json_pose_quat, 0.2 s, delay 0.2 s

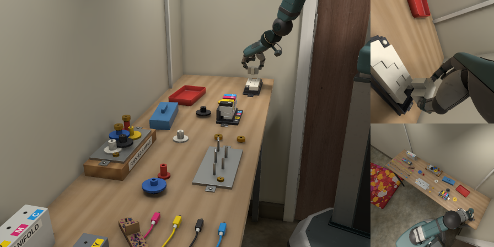R -99 -550 88, -47 -15 -87, 32 -95 0, 27, tips 15 17 124, 15 73 125, 6 45 63. Base. Camera 1344 72 499, -76 -52 -40, -55 83 -3
{"arm": {"position": [-0.099, -0.550, 0.088], "rotation": [0.039, 0.955, 0.155, -0.250], "gripper": 0.027, "thumb": [0.015, 0.017, 0.124], "index": [0.015, 0.073, 0.125], "middle": [0.006, 0.045, 0.063]}, "base": [0.000, 0.000, 0.000]}

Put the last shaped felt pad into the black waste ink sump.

{"arm": {"position": [-0.098, -0.550, 0.088], "rotation": [0.039, 0.955, 0.155, -0.251], "gripper": 0.012, "thumb": [0.016, 0.024, 0.123], "index": [0.016, 0.067, 0.124], "middle": [0.006, 0.045, 0.062]}, "base": [-0.027, 0.000, 0.008]}
